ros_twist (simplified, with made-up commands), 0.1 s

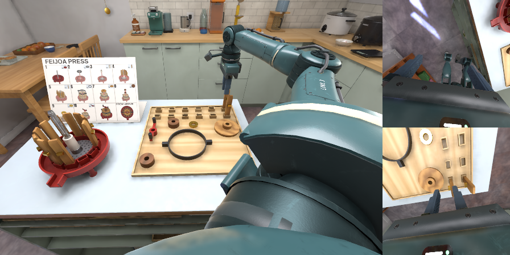R 384 -652 171, 0 0 -100, 69 -72 0, 31. L 413 225 341, 0 0 -100, 0 -100 0, 110. Base. Head -50 41. Camera 84 -64 511, 49 -58 -66, -76 -65 0

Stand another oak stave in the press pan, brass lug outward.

right_twist: {linear: {x: -0.015, y: -0.049, z: -0.050}, angular: {x: 0.01, y: 0.00, z: -0.07}}
right_gripper: {position: 0.035}
left_twist: {linear: {x: 0.000, y: 0.000, z: 0.000}, angular: {x: 0.00, y: 0.00, z: 0.00}}
left_gripper: {position: 0.110}
cmd_vel: {linear: {x: 0.000, y: 0.000}, angular: {z: 0.00}}
head: {pan: 0.00, tilt: 0.00}
